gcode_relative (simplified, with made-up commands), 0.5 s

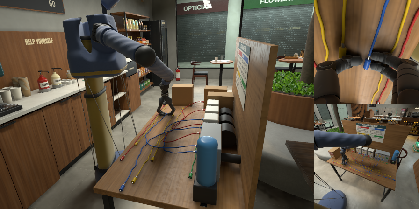R 534 -243 2, 3 7 -100, -98 18 -1, 19, tips 0 -21 158, 15 19 159, -15 20 160. Base. Camera 543 -1743 637, -5 94 -34, 100 4 -5

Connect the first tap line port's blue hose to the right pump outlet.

G91 G1 X0.0 Y0.0 Z0.0 A0.0 B0.0 C0.0 S9.5
M100 (thumb) 0.0 4.8 0.2
M100 (index) 0.0 -3.6 0.8
M100 (middle) 0.0 -6.2 -0.4
